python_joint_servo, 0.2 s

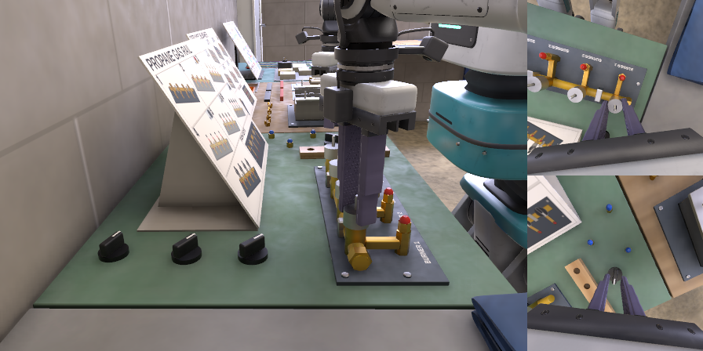R joints 123 59 -121 136 -80 77 108, 313 -228 59, 0 0 -100, -59 -80 0, 26. L joints 100 70 -94 130 97 -92 84, 339 274 74, 0 0 -100, -41 91 0, 31. Torso joints 293. Base. Camera 431 757 316, 5 -93 -37, -100 -4 -3
right.servo_j([2.142, 1.035, -2.115, 2.380, -1.405, 1.343, 1.885])
right.gripper.move(0.026)
left.servo_j([1.750, 1.218, -1.636, 2.273, 1.685, -1.610, 1.474])
left.gripper.move(0.031)
torso.move(0.293)
base.move(0.000, 0.000, 0.000)

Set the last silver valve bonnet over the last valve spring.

left.servo_j([1.748, 1.218, -1.637, 2.273, 1.683, -1.607, 1.474])
left.gripper.move(0.046)
